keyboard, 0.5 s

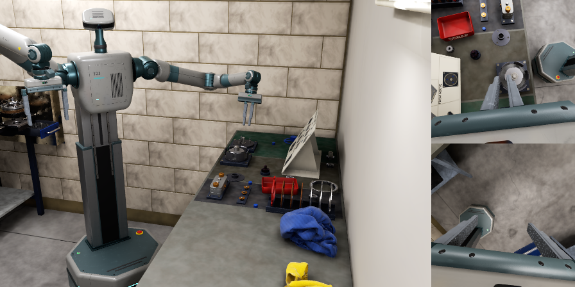R -661 464 1549, 0 100 0, -82 0 -57, 128. L 175 657 2138, -13 93 -35, -98 -6 20, 18. Base. Camera 880, 0 34 94, 100 -1 0

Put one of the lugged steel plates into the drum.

R> f1 s1 L> s1 B 51 -18 0.6
